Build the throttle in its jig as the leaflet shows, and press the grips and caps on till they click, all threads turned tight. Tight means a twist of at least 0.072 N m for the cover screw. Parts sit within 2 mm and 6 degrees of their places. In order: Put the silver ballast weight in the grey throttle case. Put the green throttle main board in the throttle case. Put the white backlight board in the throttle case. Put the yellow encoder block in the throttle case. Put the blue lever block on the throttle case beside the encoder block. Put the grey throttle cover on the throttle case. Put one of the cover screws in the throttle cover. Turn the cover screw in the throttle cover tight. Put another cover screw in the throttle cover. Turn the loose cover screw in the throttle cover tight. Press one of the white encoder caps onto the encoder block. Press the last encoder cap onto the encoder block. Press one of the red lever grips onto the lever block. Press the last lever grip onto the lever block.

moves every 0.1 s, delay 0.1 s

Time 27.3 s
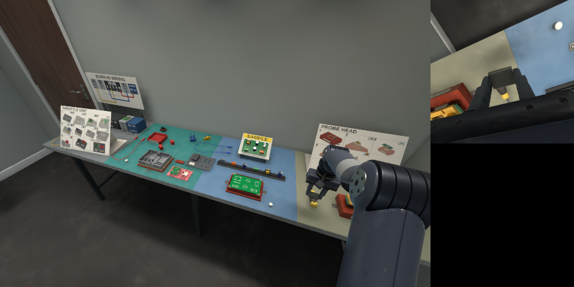C537 R609659366500600501410499543039e578562296 E530537

B511526504
B513532504
B515537506
B517541507
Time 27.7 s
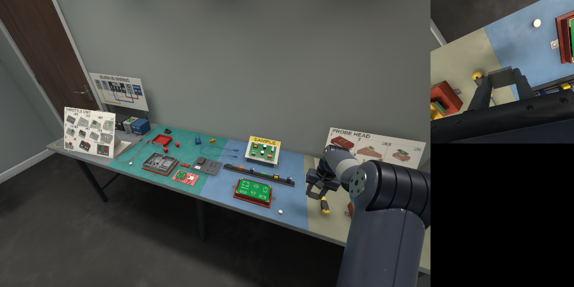C537 R609659366500600501410499543039e579562294 E530537

B519546507
B521550508
B522554509
B523557509
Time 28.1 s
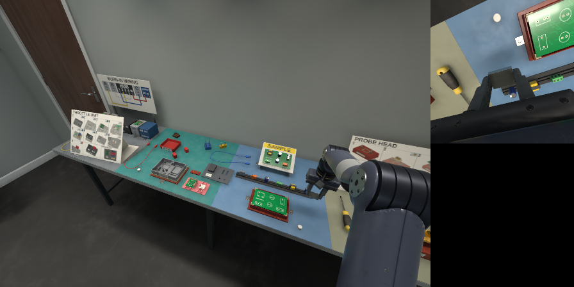C537 R609659366500600500410500543039e580562293 E530537

B525561509
B526563510
B526564510
B527566510
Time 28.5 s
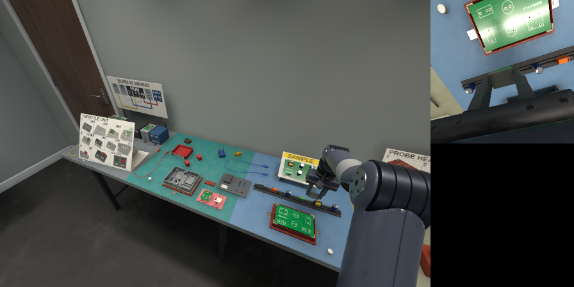C537 R609659366500600500410500543039e580562293 E530537

B527567511
B528568511
B527566510
R501498498500501500500 B527565510
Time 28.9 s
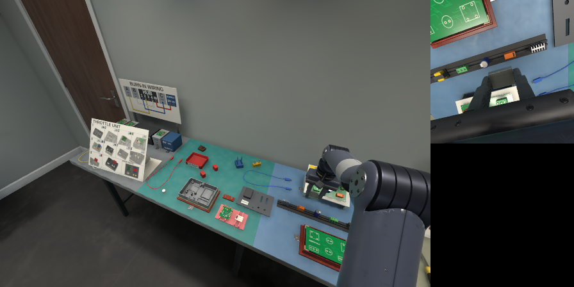C537 R609659365500600500410500543039e580562293 E530537

B526565510
B525562510
B524560510
B524558509
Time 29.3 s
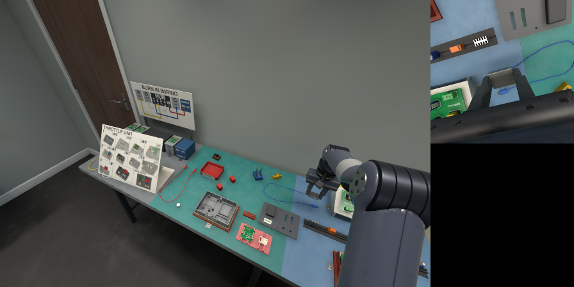C537 R609659365500600500410500544039e580562293 E530537

B523554508
B521550508
B519547508
B517542507
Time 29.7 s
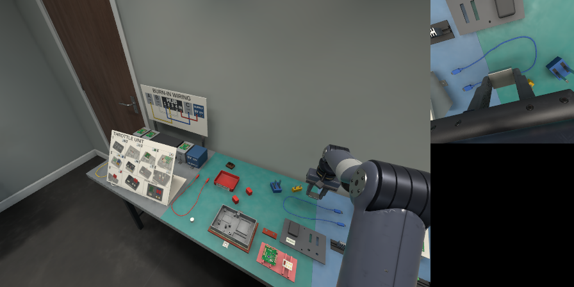C537 R609659365500600500410500544039e580562293 E530537

B515536506
B513532505
B511526504
B508520503
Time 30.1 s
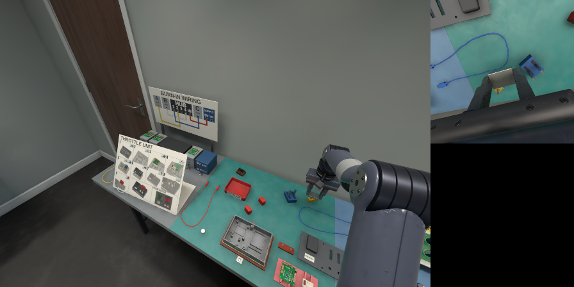C537 R609659365500600500410500544039e579562294 E530537

B506515502
B504509501
hold
hold
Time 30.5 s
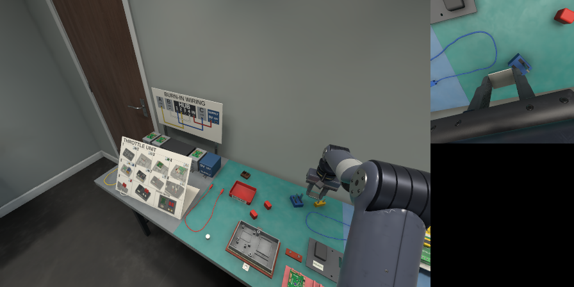C537 R609659365500600500410500544039e578562295 E530537

hold
hold
hold
E491504
E467514
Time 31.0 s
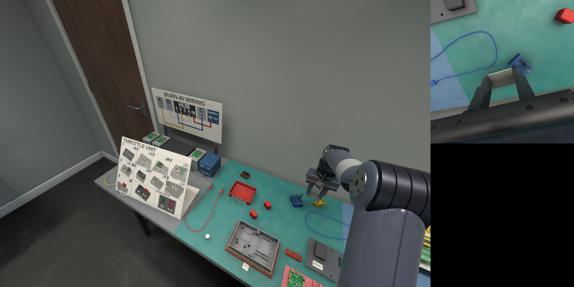C537 R609659365500600500410500544039e578562296 E530537

E433529
E402542
E381551
E375554
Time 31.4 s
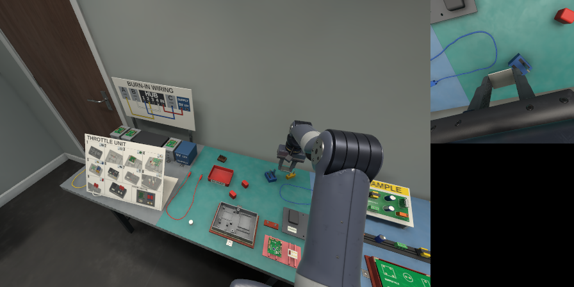C542 R574657388500600500402500522039e560560313 E517542

E384550
E409539
E445523
hold
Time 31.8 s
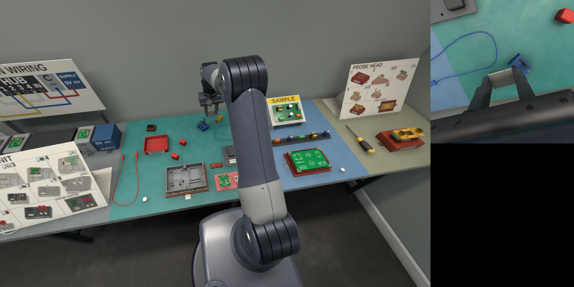C555 R487652406500600500404500472039e511555334 E488555

hold
hold
hold
hold
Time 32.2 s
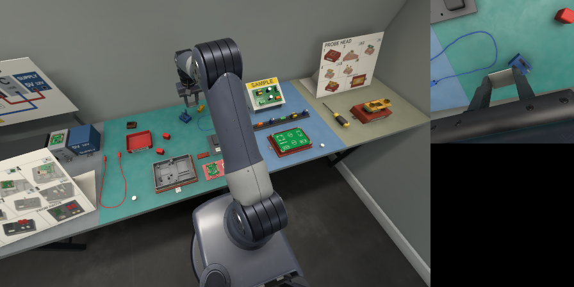C557 R471652404500600500407500463039e502555335 E483557

hold
R495501484
R489503468500501500500
R485503458
R482504453500501500500
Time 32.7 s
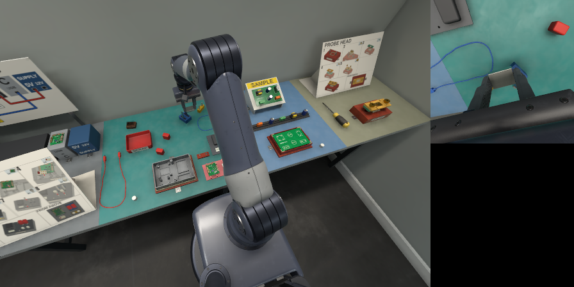C557 R468653395500600500407500464039e501551331 E483557

R481505450
R482505450500501500500
R482505450
R482504450499502501500
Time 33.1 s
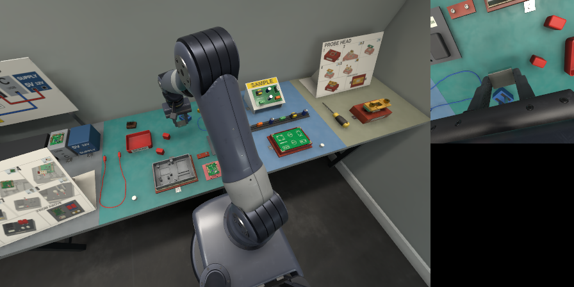C557 R460655374500600501406501465039e497544320 E483557

R482504451
R482505451500501500500
R482506451500501500500
R482506451
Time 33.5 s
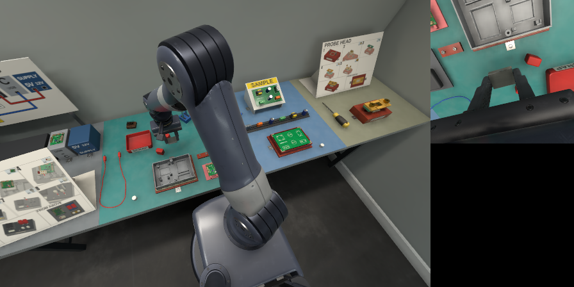C557 R451658352500600501405500467039e494539310 E483557

R482508451499501500500
R483512454499501500500
R487519465
R492523476500501501500
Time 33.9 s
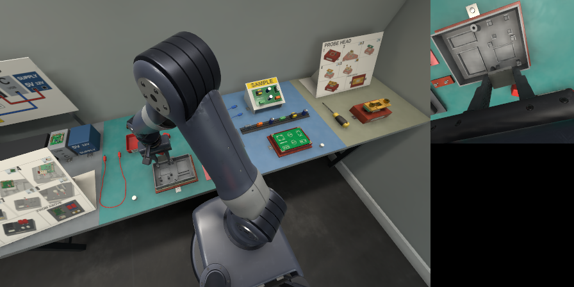C557 R443663331501600500405501469039e488538301 E483557

R497515489
hold
hold
hold
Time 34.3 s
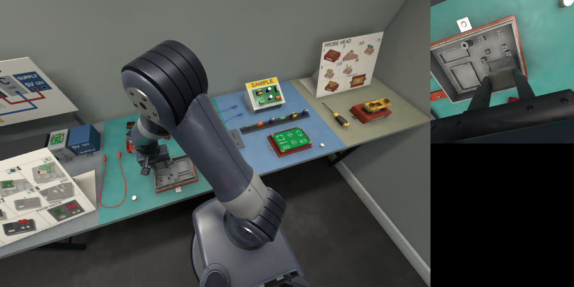C557 R442668327500600500405500470039e484540301 E483557

hold
hold
hold
R500499500
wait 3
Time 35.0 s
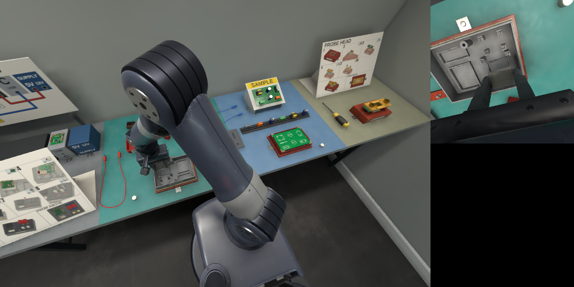C557 R442668327500600500405500470039e484541301 E483557

R504511500
R507521500499500500500
R506522500
R503517500
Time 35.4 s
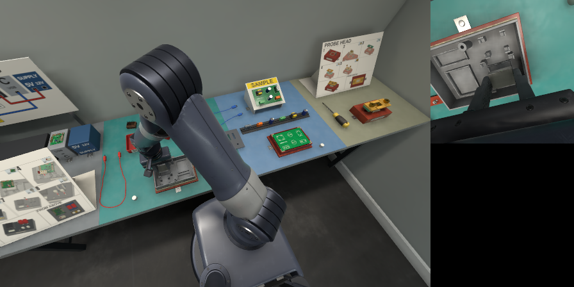C557 R443674327500600499405500470039e481543303 E483557

R501513499
R501509500
R501505500
R501502500
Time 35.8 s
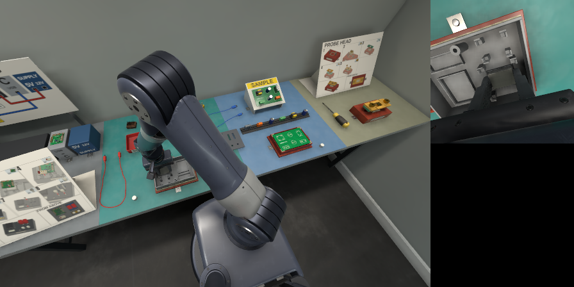C557 R443679327500600499405500470039e478546305 E483557

hold
hold
R501502500500500500510
R501502500500500500507
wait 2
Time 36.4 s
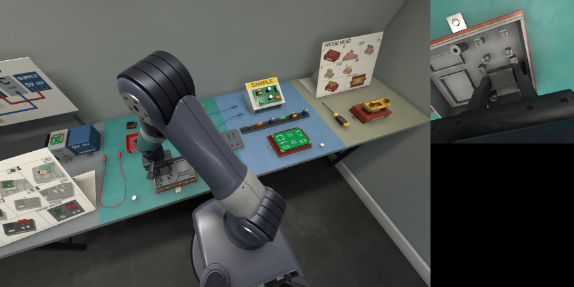C557 R443679327500600500405500470045e478547305 E483557

R501493500
R501478500
R508464500500500500518
R521459500
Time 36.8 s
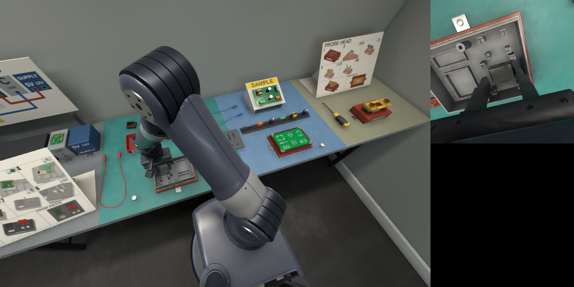C557 R444673327500600500405500470046e480544304 E483557

R535467502
R546481502
R552492502
R554498503
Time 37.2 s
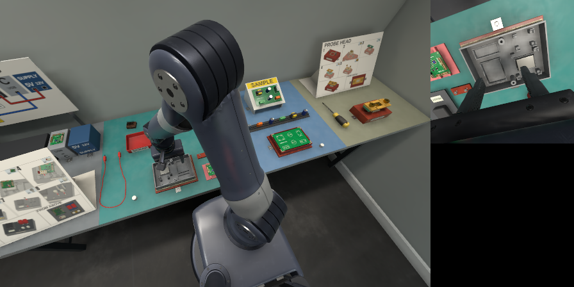C557 R460661328500600499405500470064e495534298 E483557

R555501503
R555502503
R553507503
R550515503
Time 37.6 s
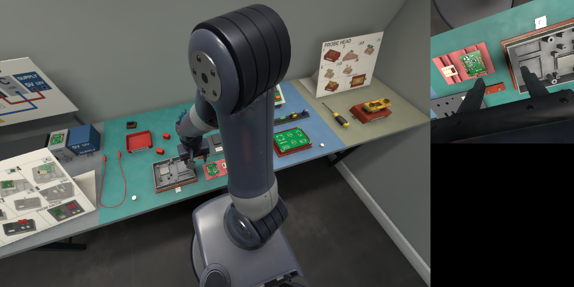C557 R483662330499600499405499470064e507529298 E483557

R540523502
R524530501
R510525501
R504513501
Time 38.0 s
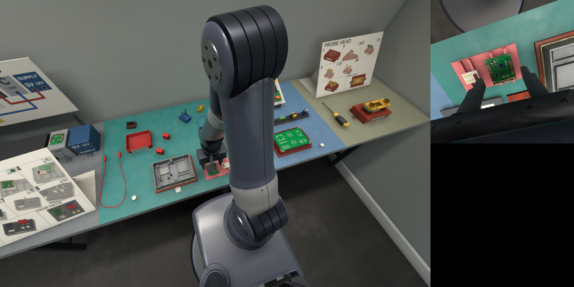C557 R497673330500600499405499470064e510532307 E483557

hold
hold
R500499499
R500504499
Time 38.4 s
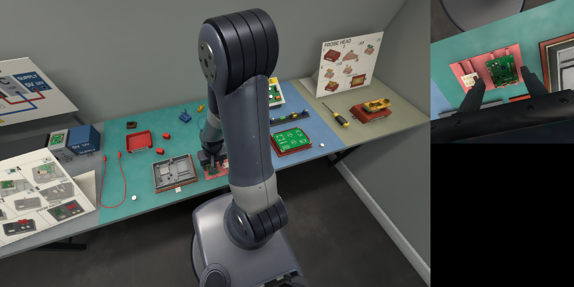C557 R498674331500600500405500470064e509534310 E483557

R500512500
R500515501
R500513500
R500508500
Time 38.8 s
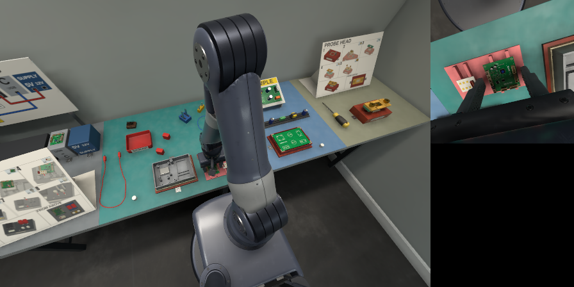C557 R498679331500600499405500470064e506537315 E483557

R500503500
hold
hold
R501500500500500501494
hold
